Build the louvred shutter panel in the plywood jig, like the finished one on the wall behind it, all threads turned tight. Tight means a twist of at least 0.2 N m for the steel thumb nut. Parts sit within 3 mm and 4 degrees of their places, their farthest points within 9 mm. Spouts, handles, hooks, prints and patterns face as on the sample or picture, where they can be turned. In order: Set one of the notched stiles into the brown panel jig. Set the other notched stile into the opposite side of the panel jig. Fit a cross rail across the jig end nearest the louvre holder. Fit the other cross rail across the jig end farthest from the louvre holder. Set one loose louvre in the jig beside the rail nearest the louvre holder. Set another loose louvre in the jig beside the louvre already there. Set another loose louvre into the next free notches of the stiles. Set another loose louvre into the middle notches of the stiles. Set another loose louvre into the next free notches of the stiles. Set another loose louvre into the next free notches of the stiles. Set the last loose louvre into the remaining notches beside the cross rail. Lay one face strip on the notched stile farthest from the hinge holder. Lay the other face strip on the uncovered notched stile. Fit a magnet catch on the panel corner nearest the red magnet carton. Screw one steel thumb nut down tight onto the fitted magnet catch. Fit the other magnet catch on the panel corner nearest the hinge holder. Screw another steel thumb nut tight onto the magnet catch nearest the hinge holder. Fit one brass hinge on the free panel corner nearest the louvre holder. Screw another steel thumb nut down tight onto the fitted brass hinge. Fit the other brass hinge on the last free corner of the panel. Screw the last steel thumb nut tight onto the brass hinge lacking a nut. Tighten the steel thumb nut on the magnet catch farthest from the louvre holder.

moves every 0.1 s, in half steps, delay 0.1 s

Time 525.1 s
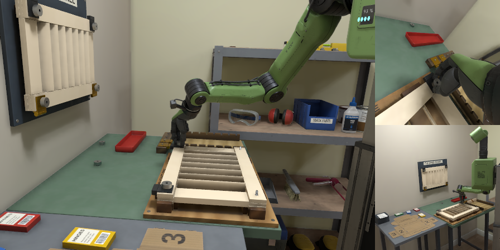C514 R498578499501600500463500593015t510530624i524559625m505561625r490542556e578526502

R503502503496532505500t510534485i496484494m500482492
R503502503497534503500t512534485
R503502503498534499500m500482491
R502502501497534497500t515534485
R502502501497530495500
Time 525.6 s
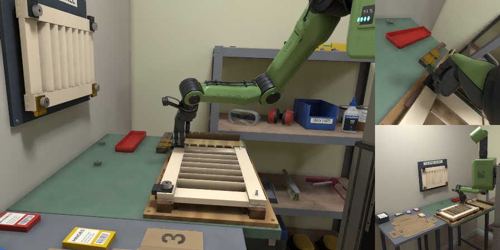C514 R498578500497600498493502600014t506531623i524558625m504561625r490543556e574527498

R503502499499522496500t518534485i497485493
R501502498499512497500
Rt518534485i496482492
Rm502486493
hold
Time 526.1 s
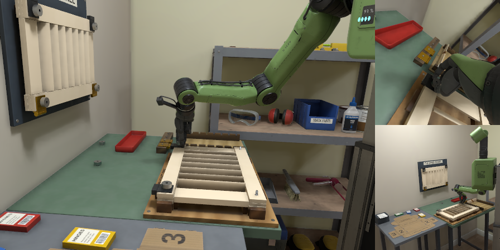C514 R499578500499600497506503600012t507532623i523560625m503557624r490543556e570527495

R496502499500502500500t518534484i497482492m502487493
R494502498499510497500
R494502498500522494500
R492502498500528494500
R492502498500530494500t519534484m500487494
